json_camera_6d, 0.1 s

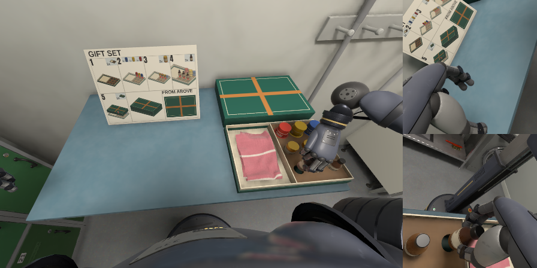R 359 93 496, -1 57 82, -42 74 -52, 26, tips 15 26 124, 24 66 125, 7 67 125, -10 42 56, -22 42 51. L -471 148 326, 0 57 82, -58 67 -47, 65, tips 15 -7 125, 24 -87 126, 6 -87 125, -10 -40 66, -21 -39 59. Base. Head -10 55. Camera 556, 0 -57 -82
{"right": {"position": [0.359, 0.093, 0.496], "rotation": [0.906, 0.353, -0.234, -0.423, 0.740, -0.523], "gripper": 0.026, "thumb": [0.015, 0.026, 0.124], "index": [0.024, 0.066, 0.125], "middle": [0.007, 0.067, 0.125], "ring": [-0.010, 0.042, 0.056], "little": [-0.022, 0.042, 0.051]}, "left": {"position": [-0.471, 0.148, 0.326], "rotation": [0.817, 0.471, -0.332, -0.576, 0.669, -0.469], "gripper": 0.065, "thumb": [0.015, -0.007, 0.125], "index": [0.024, -0.087, 0.126], "middle": [0.006, -0.087, 0.125], "ring": [-0.010, -0.040, 0.066], "little": [-0.021, -0.039, 0.059]}, "base": [0.000, 0.000, 0.000], "head": [-0.176, 0.960]}

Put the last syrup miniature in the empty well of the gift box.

{"right": {"position": [0.362, 0.098, 0.503], "rotation": [0.907, 0.347, -0.240, -0.422, 0.742, -0.521], "gripper": 0.011, "thumb": [0.016, 0.046, 0.118], "index": [0.022, 0.056, 0.122], "middle": [0.006, 0.056, 0.121], "ring": [-0.010, 0.042, 0.056], "little": [-0.021, 0.042, 0.051]}, "left": {"position": [-0.472, 0.148, 0.326], "rotation": [0.817, 0.471, -0.332, -0.576, 0.669, -0.469], "gripper": 0.066, "thumb": [0.015, -0.007, 0.125], "index": [0.024, -0.087, 0.126], "middle": [0.006, -0.087, 0.125], "ring": [-0.010, -0.041, 0.066], "little": [-0.021, -0.039, 0.059]}, "base": [0.000, 0.000, 0.000], "head": [-0.176, 0.960]}
